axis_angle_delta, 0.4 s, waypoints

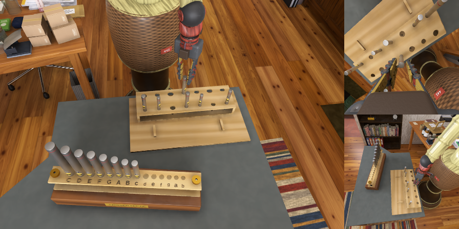R 447 -55 152, 0 0 -100, -84 -55 1, 30. Camera 1012 -478 860, -49 32 -81, 52 85 2

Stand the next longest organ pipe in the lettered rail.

position: 0.1 0.0 0.0; rotation: -0.07 -0.26 -0.96 0.5; gripper: 0.0
